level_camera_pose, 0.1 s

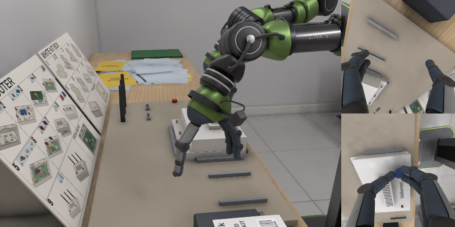R 138 328 901, 2 100 0, 100 -2 10, 10, tips 0 -15 145, 12 12 146, -12 13 147. L 70 327 558, 0 100 0, -86 0 -52, 122, tips 0 70 145, 12 -69 146, -12 -69 146. Base. Camera 435, -1 38 93, 100 1 0
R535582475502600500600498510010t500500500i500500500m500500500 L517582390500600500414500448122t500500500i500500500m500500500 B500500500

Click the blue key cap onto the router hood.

R535582475502600500599498510000t500509497i500494497m500492497 Li500500501
